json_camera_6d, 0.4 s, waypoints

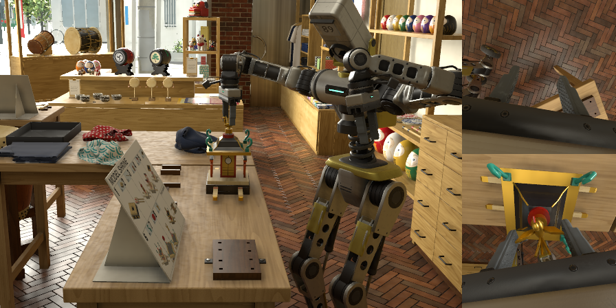R -8 -125 2038, -2 97 24, -32 -24 92, 67. L 371 -44 1480, 18 98 9, -61 19 -77, 60. Base. Camera 640, 2 -97 -24
{"right": {"position": [-0.008, -0.125, 2.038], "rotation": [-0.947, 0.062, -0.316, -0.321, -0.237, 0.917], "gripper": 0.067}, "left": {"position": [0.371, -0.044, 1.480], "rotation": [0.774, -0.087, -0.628, -0.607, 0.185, -0.773], "gripper": 0.060}, "base": [0.000, 0.000, 0.000]}

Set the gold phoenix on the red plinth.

{"right": {"position": [-0.008, -0.124, 2.038], "rotation": [-0.999, -0.027, 0.032, 0.038, -0.244, 0.969], "gripper": 0.057}, "left": {"position": [0.371, -0.044, 1.480], "rotation": [0.774, -0.087, -0.628, -0.606, 0.186, -0.773], "gripper": 0.060}, "base": [0.000, 0.000, 0.000]}
